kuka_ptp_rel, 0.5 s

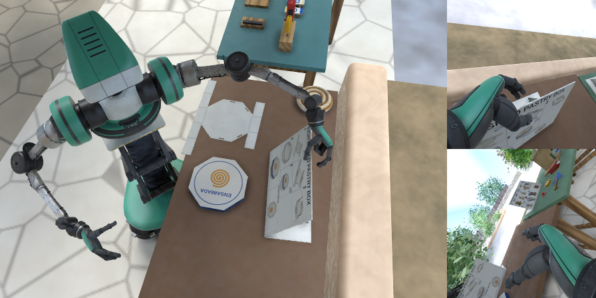R joints -19 53 6 112 -20 20 168, 478 -251 157, 34 93 10, 93 -33 -16, 96, tips 15 -12 123, 21 106 124, 4 106 125, -13 107 122, -28 104 102. L joints -55 115 52 48 140 -53 33, 629 540 274, 33 -71 -62, -71 -62 34, 44, tips 15 -17 124, 25 -76 125, 5 -75 125, -10 -40 64, -22 -39 55. Torso joints 237. Base. Camera 1043 -25 1405, -48 22 -85, 49 87 -5

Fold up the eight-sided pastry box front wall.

R: PTP_REL {A1 -3.53, A2 1.24, A3 -7.71, A4 9.45, A5 4.75, A6 -13.11, A7 -26.57}
L: PTP_REL {A1 10.37, A2 -5.19, A3 -5.73, A4 21.40, A5 -19.38, A6 22.39, A7 4.59}
L: GRIP(47.3)
L: SET_ring({ring_x 0.0, ring_y -1.0, ring_z 1.5})
L: SET_little({little_x 0.8, little_y 0.2, little_z 3.7})
